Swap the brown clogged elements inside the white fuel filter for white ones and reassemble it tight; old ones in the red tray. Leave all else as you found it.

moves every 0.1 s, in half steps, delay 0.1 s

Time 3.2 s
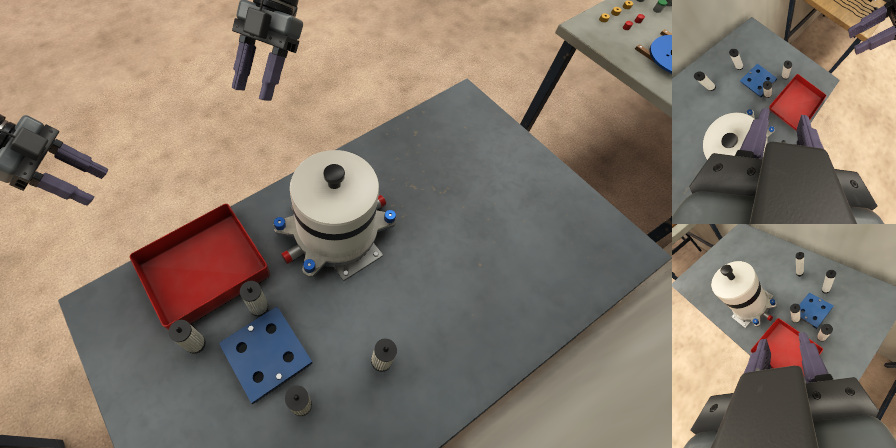C562 R404649350572568487482500402042e310622415 L466635387468572439411500546042e494601500

B506550512
B507557513
B508561514
B508561514
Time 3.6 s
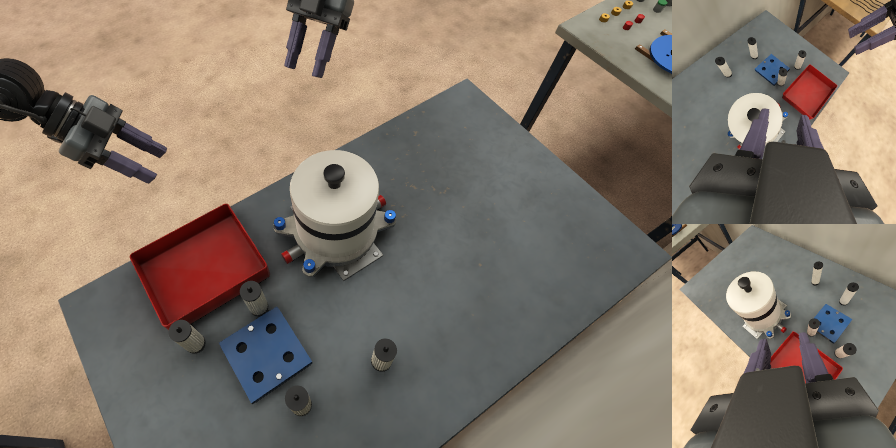C562 R428649362572568490486500401042e330622422 L489635400470572438410500543042e511601513

B508557513
B507549511
B505540509
B503528507
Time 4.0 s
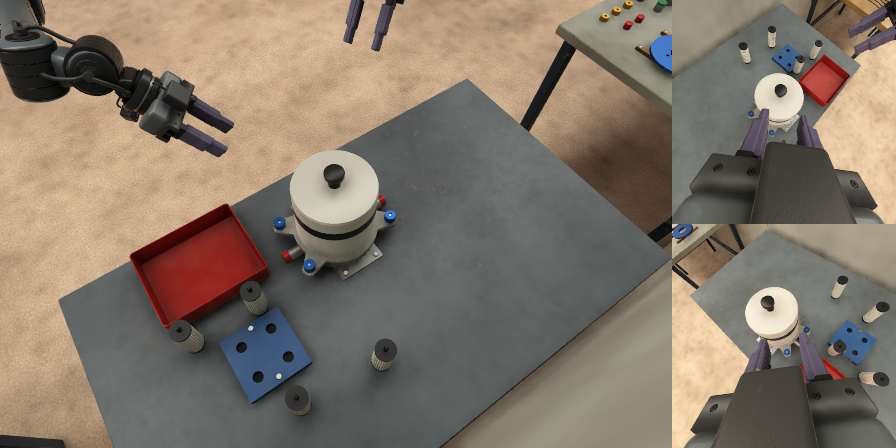C562 R454649374573568492489500401042e354622432 L513635415473572436408500539042e532601529

B502515504
hold
hold
hold
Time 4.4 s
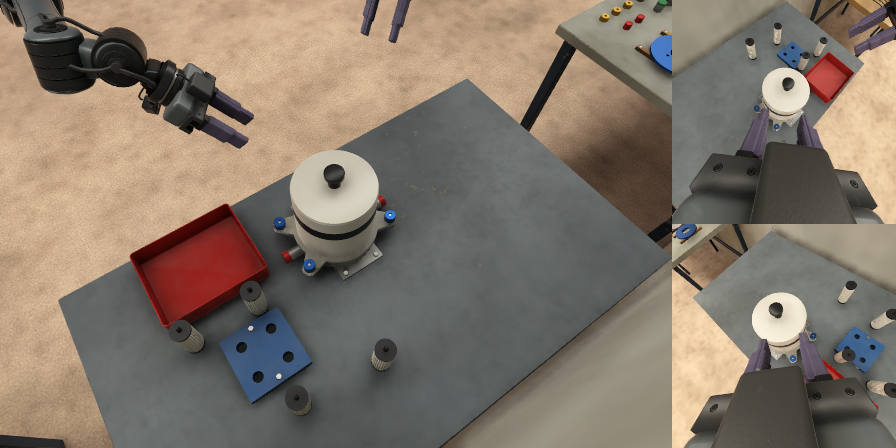C562 R460649378573568493490500400042e362622435 L519635419473572436408500539042e538601535

hold
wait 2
R500502500 L500502500
R500508500e500508500 L500508500e500508500
R500516500e500518500 L500516500e500518500
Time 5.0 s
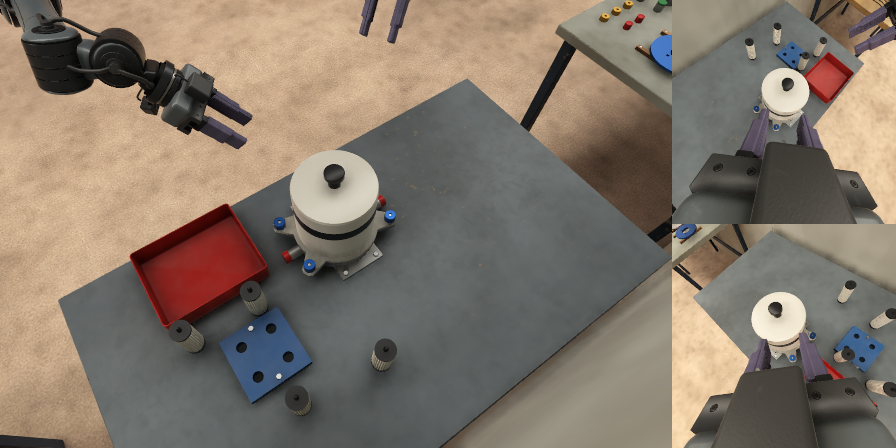C562 R460649378573568493490500400042e362622435 L518635419473572436408500539042e538601535

R500524500e500526500 L500524500e500526500
R500532500e500534500 L500532500e500532500
R500540500e500540500 L500540500e500540500
R500546500e499542502 L500546500e499544502
